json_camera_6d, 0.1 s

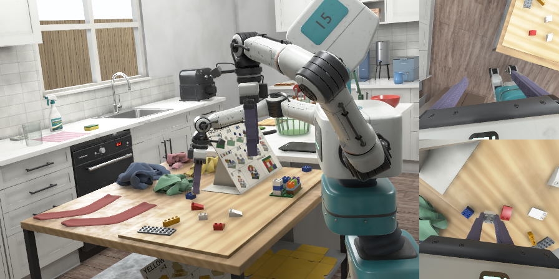R -55 193 1963, -10 98 20, 8 20 -98, 30. L 114 14 1298, 8 98 20, 12 -21 97, 128. Base. Camera 657, -8 -98 -20
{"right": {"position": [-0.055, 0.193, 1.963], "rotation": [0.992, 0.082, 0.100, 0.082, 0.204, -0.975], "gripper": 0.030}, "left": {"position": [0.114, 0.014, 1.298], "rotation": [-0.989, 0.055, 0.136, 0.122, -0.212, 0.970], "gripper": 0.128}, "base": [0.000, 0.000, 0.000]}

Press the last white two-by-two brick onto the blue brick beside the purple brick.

{"right": {"position": [-0.005, 0.173, 1.964], "rotation": [0.973, 0.051, 0.224, 0.211, 0.180, -0.961], "gripper": 0.019}, "left": {"position": [0.114, 0.015, 1.298], "rotation": [-0.989, 0.054, 0.136, 0.122, -0.211, 0.970], "gripper": 0.128}, "base": [0.000, 0.000, 0.000]}
